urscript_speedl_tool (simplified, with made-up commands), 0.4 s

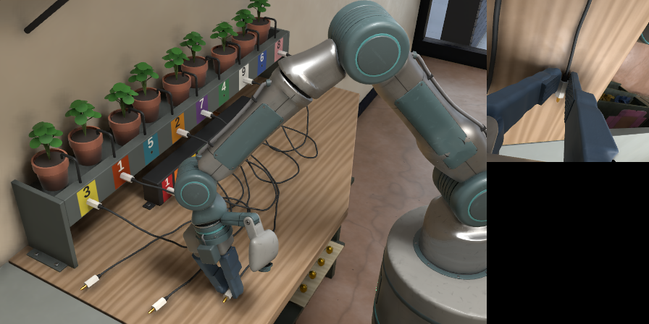R -13 872 788, 27 95 -13, 86 -30 -41, 12. Base. Camera 886, 0 58 81, 100 -1 0

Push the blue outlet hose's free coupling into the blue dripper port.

speedl(in_tool([0.148, -0.012, -0.144, 0.15, -0.12, 0.49]), a=5)
rq_move(255)
set_base([0.000, 0.000, 0.000])
